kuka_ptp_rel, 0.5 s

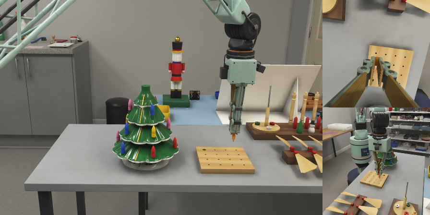R joints 17 46 83 0 50 37, 884 -265 111, 1 0 -100, -81 -58 -1, 7. Torso joints 15. Base. Camera -134 -677 513, 78 55 -30, 58 -81 1

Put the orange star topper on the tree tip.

PTP_REL {A1 -2.88, A2 -9.99, A3 9.88, A4 0.12, A5 0.31, A6 7.34}
GRIP(0.4)
